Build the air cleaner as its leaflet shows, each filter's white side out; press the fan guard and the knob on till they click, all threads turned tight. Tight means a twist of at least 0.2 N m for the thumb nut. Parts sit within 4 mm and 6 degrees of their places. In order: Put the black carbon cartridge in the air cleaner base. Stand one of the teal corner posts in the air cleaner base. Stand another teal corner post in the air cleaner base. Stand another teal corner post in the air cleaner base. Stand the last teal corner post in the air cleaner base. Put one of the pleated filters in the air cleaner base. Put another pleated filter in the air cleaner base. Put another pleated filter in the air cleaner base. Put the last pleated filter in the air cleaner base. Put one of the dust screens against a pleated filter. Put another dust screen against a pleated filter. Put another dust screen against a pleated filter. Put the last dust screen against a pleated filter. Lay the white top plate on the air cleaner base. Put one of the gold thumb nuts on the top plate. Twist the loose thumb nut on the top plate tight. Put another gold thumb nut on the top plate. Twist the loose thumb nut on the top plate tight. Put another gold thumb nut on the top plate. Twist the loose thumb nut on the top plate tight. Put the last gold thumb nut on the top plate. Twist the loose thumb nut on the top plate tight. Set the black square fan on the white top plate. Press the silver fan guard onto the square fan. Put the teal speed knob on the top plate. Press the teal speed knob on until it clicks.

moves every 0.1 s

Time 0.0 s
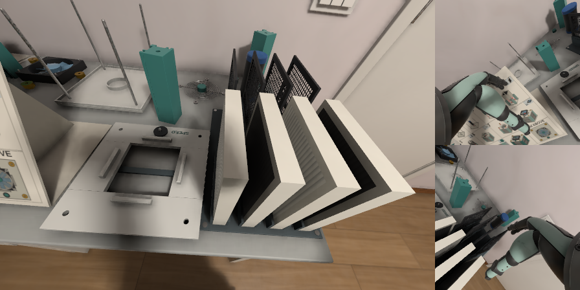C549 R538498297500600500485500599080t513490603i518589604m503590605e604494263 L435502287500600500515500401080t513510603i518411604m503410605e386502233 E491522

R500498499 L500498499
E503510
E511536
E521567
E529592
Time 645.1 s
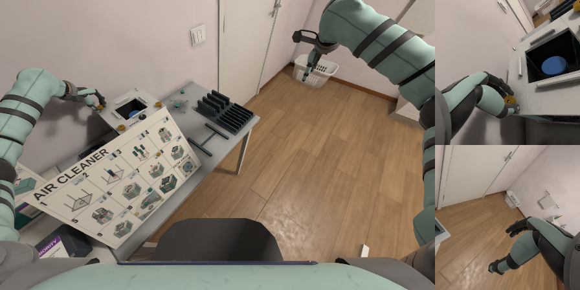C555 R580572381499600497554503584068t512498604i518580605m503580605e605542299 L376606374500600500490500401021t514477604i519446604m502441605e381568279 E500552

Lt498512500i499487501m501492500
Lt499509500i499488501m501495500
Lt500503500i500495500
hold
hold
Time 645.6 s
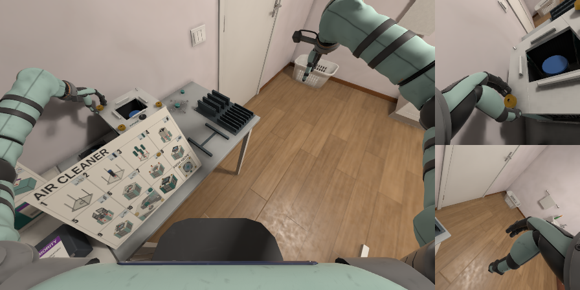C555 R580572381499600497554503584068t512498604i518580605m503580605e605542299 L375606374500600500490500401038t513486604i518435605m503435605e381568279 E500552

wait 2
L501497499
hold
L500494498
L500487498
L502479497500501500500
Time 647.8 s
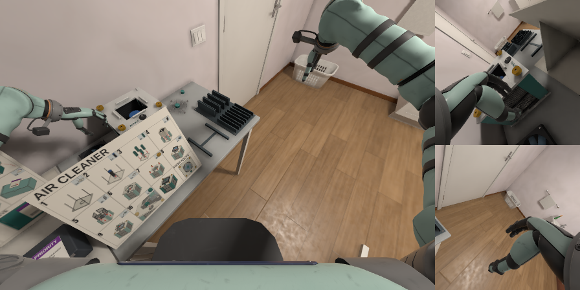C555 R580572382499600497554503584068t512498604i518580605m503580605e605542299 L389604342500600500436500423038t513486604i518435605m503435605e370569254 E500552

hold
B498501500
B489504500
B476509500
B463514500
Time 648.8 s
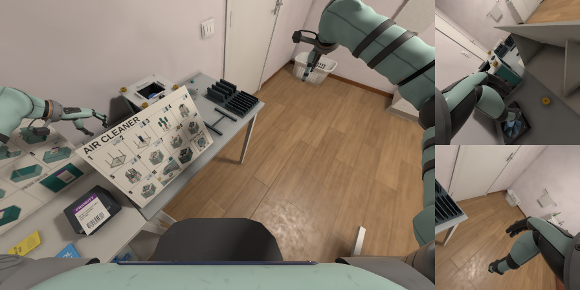C554 R580571382500600497554502584068t512498604i518580605m503580605e606542301 L389604343500600501436501423038t513486604i518435605m503435605e371569256 E500552

B475510500
B489505500
L502500504
hold
hold
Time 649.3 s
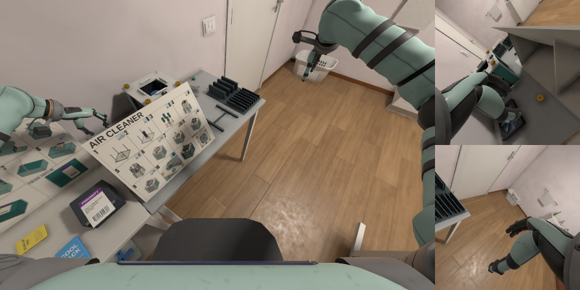C555 R580573382499600496554503584068t512498604i518580605m503580605e604542299 L389604342500600499436500423038t513486604i518435605m503435605e370569253 E500552

hold
hold
hold
hold
hold
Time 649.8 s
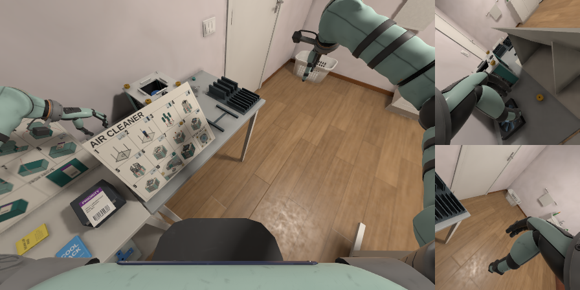C555 R580572382499600497554503584068t512498604i518580605m503580605e605542300 L389604343500600500436500423038t513486604i518435605m503435605e370569254 E500552

hold
hold
Le497489501
Le494476500
Le494472501
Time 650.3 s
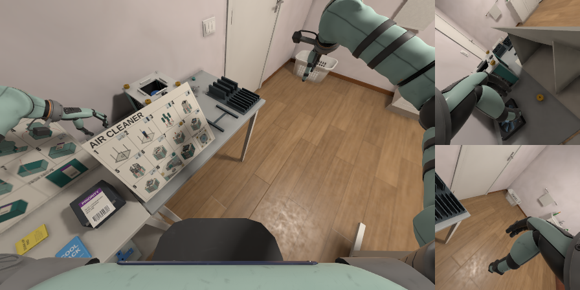C555 R580572382499600497554503584068t512498604i518580605m503580605e605542299 L389604342500600500436500423038t513486604i518435605m503435605e369564254 E500552

L501498499e495471501
Le497476502
hold
hold
hold
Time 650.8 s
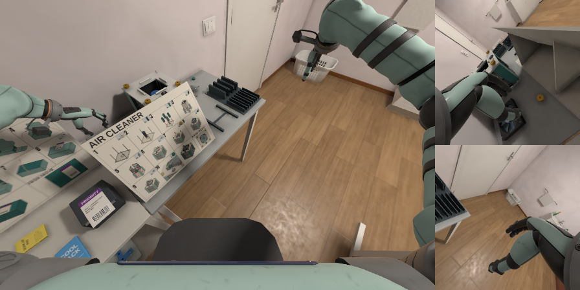C555 R580572382499600497554503584068t512498604i518580605m503580605e605542299 L389604342500600500436500423038t513486604i518435605m503435605e367554253 E500552

hold
hold
L503504500500503500500t500501500i500499500m500499500
L506510501500506500500
L510519502500510500500
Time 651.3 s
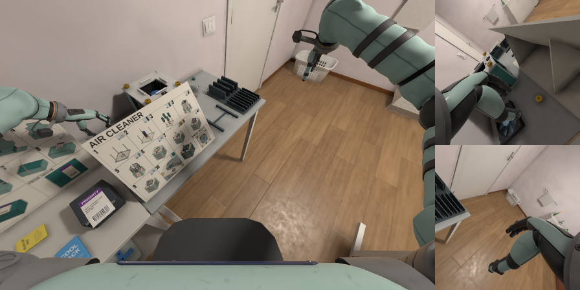C555 R580572382499600497554503584068t512498604i518580605m503580605e605542299 L391608343500600500431500428040t513487604i518434605m503434605e368557255 E500552

L513529504500514500500t500501500
L516534505500517500500
L517536505500518501500
L517537505501518501500
L517537505501517500500
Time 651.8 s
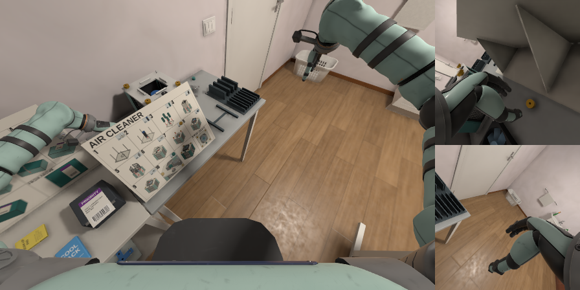C555 R580572382499600497554503584068t512498604i518580605m503580605e605542299 L399628346500600500411500454040t513487604i518434605m503434605e375572265 E500552

L514537503500514500500
L510536502500510501500
L505528500500505501500
L502518499
L500508499
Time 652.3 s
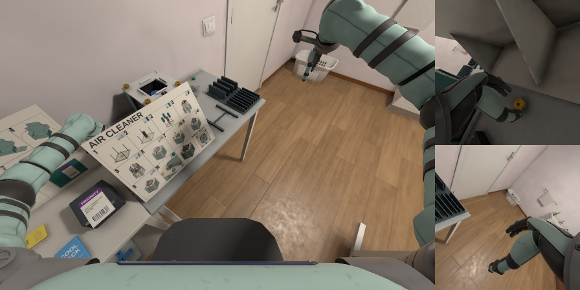C555 R580572381499600497554503584068t512498604i518580605m503580605e605542299 L403644347500600499406500466040t513487604i518434605m503434605e383583271 E500552

L500501499501500500500
hold
hold
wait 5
L500498498
hold
